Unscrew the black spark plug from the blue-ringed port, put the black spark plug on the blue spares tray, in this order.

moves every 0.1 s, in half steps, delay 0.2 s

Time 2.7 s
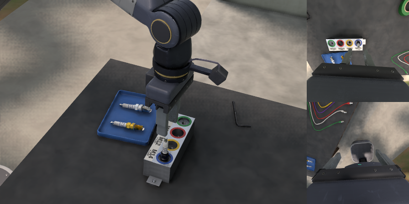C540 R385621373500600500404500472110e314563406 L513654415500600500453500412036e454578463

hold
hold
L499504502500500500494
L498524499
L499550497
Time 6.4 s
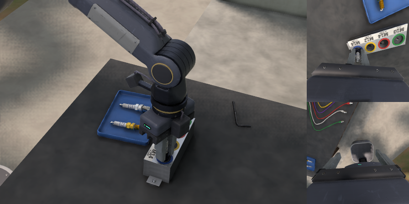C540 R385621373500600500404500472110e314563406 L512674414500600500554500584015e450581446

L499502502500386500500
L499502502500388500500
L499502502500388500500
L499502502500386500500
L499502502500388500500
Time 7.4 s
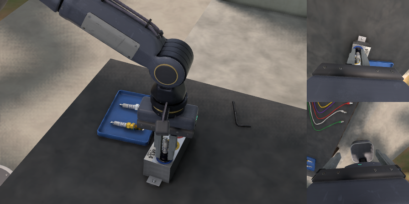C540 R385621373500600500404500472110e314563406 L512674414500600500400500505015e445583434

L499502502501388498500
L499502502501388498500
L499502502500394500500
L499502502500434500500
hold
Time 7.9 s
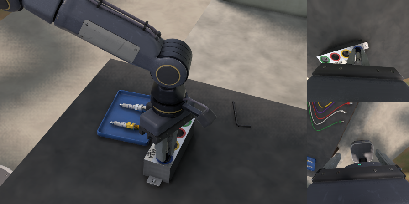C540 R385621373500600500404500472110e314563406 L512674414500600500445500417015e441586427

hold
hold
L499502502500500500511
hold
hold
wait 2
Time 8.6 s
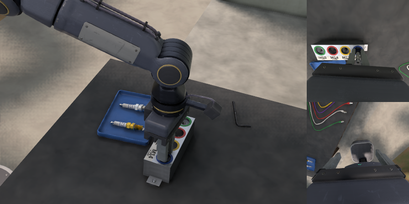C540 R385621373500600500404500472110e314563406 L513674414500600500455500411020e441586426

hold
L496498502500510500500
L497498501500524500500
L497498501500550500500
L497496501501582498500
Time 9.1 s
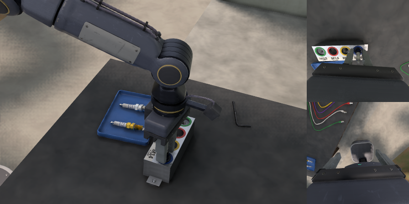C540 R385621373500600500404500472110e314563406 L512674414500600500447500415026e441586427

L498496503501604498500
L498496503500608500500
L499496502500610500500
L497496501500610500500
L497496501500610500500
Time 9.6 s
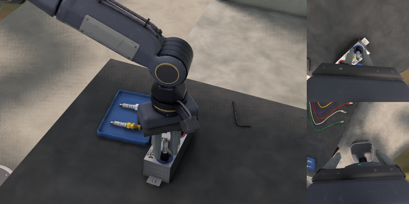C540 R385621373500600500404500472110e314563406 L513672415500600500401500489026e444583433

L499496502500610500500
L497496501500608500500
L497496501500608500500
L497496501500612500500
L499496502500610500500
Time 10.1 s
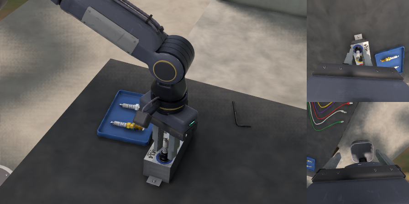C540 R385621373500600500404500472110e314563406 L512671414500600500439500579026e446580440

L499494502500610500500
L497496501500610500500
L497496501500610500500
L496496502500610500500
L497496501500608500500
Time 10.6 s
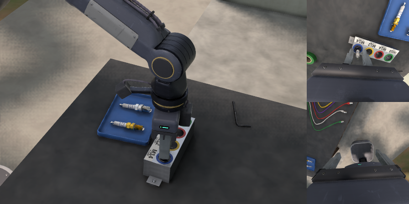C540 R385621373500600500404500472110e314563406 L513670414500600500536500593026e449579446

L497496501500608500500
L499496502500612500500
L498496503500612500500
L496496502500610500500
L497496501500608500500
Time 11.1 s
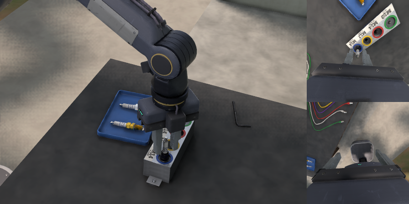C540 R385621373500600500404500472110e314563406 L513669414500600500598500518026e452579452

L497496501500610500500
L497496501500610500500
L497496501498610499500
L497496501498612499500
L498496503500610500500
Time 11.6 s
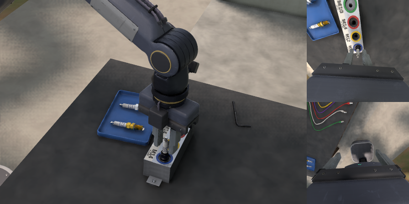C540 R385621373500600500404500472110e314563406 L512668414500600500567500426026e454580457

L499496502501608498500
L497498501500610500500
L497496501500610500500
L499498502500588500500
L499498502498544499500
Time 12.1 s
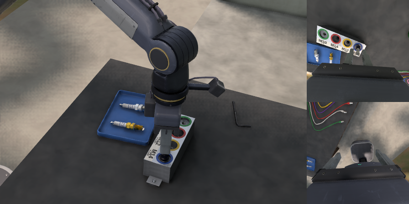C540 R385621373500600500404500472110e314563406 L512666414500600500472500404026e456581461

L497500501
hold
L497502501500500500474
hold
hold
hold
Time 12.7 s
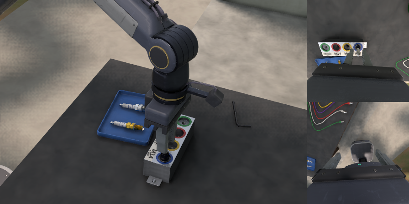C540 R385621373500600500404500472110e314563406 L513666414500600500454500411024e457582462

L498500503
hold
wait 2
L498498503500452500500
L498498503500406500500
L496496502500388500500
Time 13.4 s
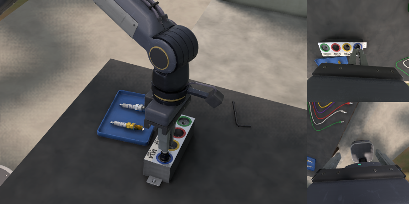C540 R385621373500600500404500472110e314563406 L513666414500600500465500406009e456581461

L496496502500388500500
L496494502500384500500
L496494502502386501500
L497494501502386501500
L497494501500386500500
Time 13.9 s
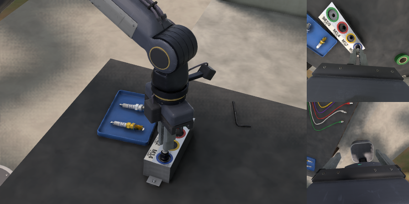C540 R385621373500600500404500472110e314563406 L512666414500600500563500422009e454579457

L499494502500388500500
L499494502500388500500
L499494502500388500500
L499494502500388500500
L499494502500386500500
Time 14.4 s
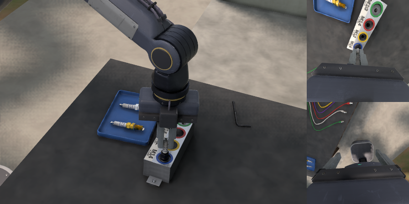C540 R385621373500600500404500472110e314563406 L512666414500600500599500517009e451578453

L499494502501386498500
L499494502501388498500
L499494502500388500500
L499494502500386500500
L499494502500388500500
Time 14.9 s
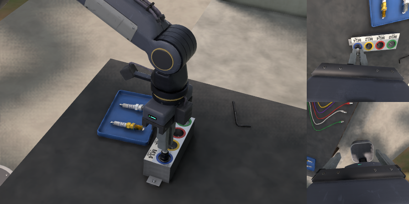C540 R385621373500600500404500472110e314563406 L512666414500600500534500594009e448578448

L501494503500388500500
L501494503500388500500
L501494503501388498500
L501494503501386498500
L501494503501388498500
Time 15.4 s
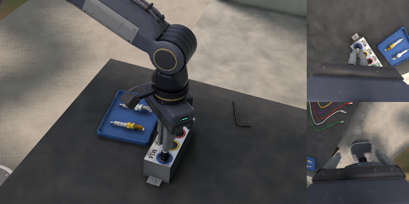C540 R385621373500600500404500472110e314563406 L512666414499600500436500577009e446578442

L500494504501388498500
L500494504501386498500e482502472
L500494504500386500500
L500494504500386500500
L498494503501386498500
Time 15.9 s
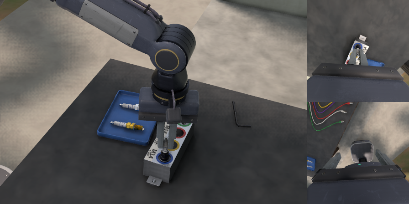C540 R385621373500600500404500472110e314563406 L512666414500600499401500484009e443580435

L498494503503386499500
L498494503502396501500
L498494503500434500500
L498494503500476500500
hold
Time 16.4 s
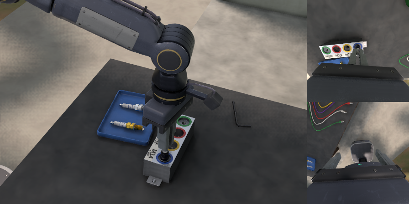C540 R385621373500600500404500472110e314563406 L512666414500600500452500412009e440582429

hold
L498498503500500500510
L498500503500508500509
L498500503500548500500
L498500503501590498500
L497502501500608500500
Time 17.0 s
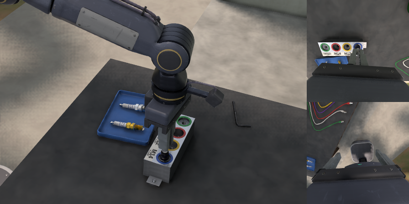C540 R385621373500600500404500472110e314563406 L512666414500600500448500414010e441582430

L496502500500614500500
L497502501500614500500
L497500501500614500500
L497500501500612500500
L497500501500614500500
